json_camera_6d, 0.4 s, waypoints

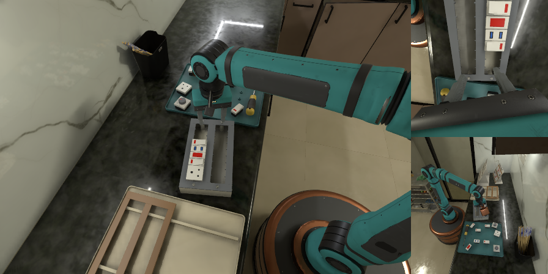R 21 -59 739, 3 57 82, -99 13 -6, 62. Base. Camera 692, -3 -57 -82
{"arm": {"position": [0.021, -0.059, 0.739], "rotation": [0.140, 0.809, -0.571, -0.990, 0.130, -0.059], "gripper": 0.062}, "base": [0.000, 0.000, 0.000]}

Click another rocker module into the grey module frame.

{"arm": {"position": [0.095, -0.131, 0.789], "rotation": [0.603, 0.644, -0.471, -0.797, 0.511, -0.323], "gripper": 0.062}, "base": [0.000, 0.000, 0.000]}
